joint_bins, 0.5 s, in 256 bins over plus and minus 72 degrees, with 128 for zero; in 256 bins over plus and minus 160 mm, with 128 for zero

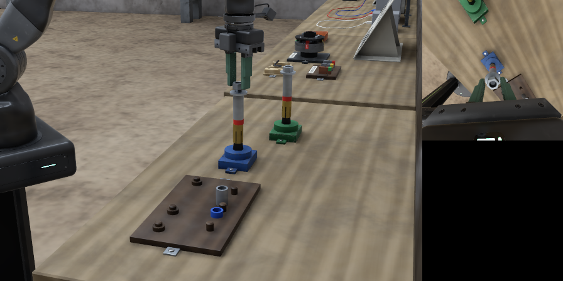R joints -61 39 74 0 67 144, 382 445 198, 0 0 -100, 99 13 0, 34. Torso joints 501. Camera 1432 -344 538, -78 53 -34, 56 83 -1

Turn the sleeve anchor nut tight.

128 128 128 129 129 23 79 128
